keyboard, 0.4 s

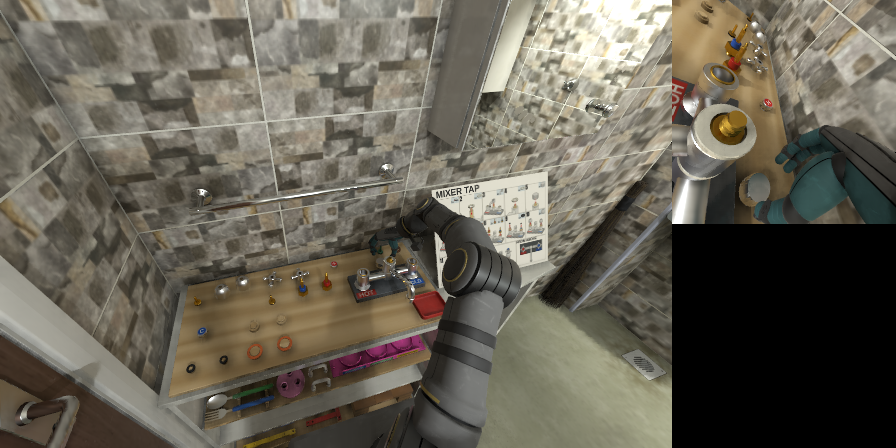R 149 604 598, 0 100 0, -91 0 42, 42, tips 13 12 105, 20 66 106, 5 67 106. Camera 668, 0 63 78, 100 0 0

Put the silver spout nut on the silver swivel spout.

> d1 f8 s1 x1
